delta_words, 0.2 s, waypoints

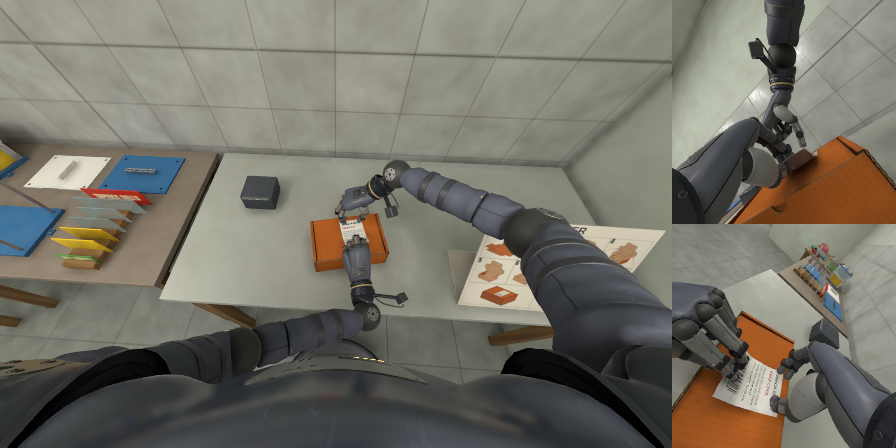R 53 644 420, 0 100 0, -100 0 3, 32, tips 15 23 124, 24 71 126, 6 70 126, -10 40 66, -21 39 59. L 67 652 342, -11 53 84, 6 85 -53, 0, tips 16 -40 123, 24 -51 125, 7 -50 125, -10 -43 56, -22 -42 51. Base. Head 0 58. Camera 766, 0 85 53, 100 0 0

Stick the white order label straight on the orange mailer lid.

R right 1 down 8 near 2 tipaway 0 close 1t500500500m500500500r500500500l500500500 L down 4 near 2 tipaway 0t502488495i498505498m499507496r500500500l501501501 B500500500
